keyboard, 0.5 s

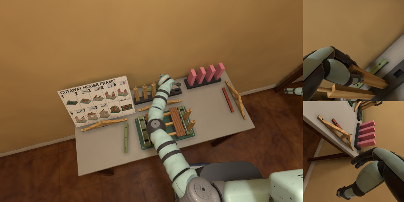R 856 980 500, 11 92 37, -96 1 28, 61, tips 13 3 104, 18 76 105, 3 76 105. L 56 997 585, 0 100 0, 25 0 -97, 9, tips 13 -29 105, 18 -50 105, 3 -50 105. Base. Camera 1175, -2 91 42, 100 2 0

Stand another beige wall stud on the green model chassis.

L> d46 r61 s52 x9
